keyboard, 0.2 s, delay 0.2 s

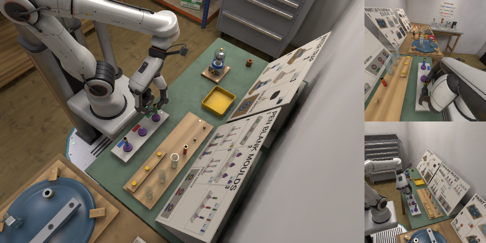R -56 721 484, 26 90 -36, -82 1 -58, 0, tips 24 51 154, 26 79 156, 9 64 89, -14 61 80, -31 59 72. Camera 802, 5 85 52, 100 -6 0

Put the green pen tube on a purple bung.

> f1 s1
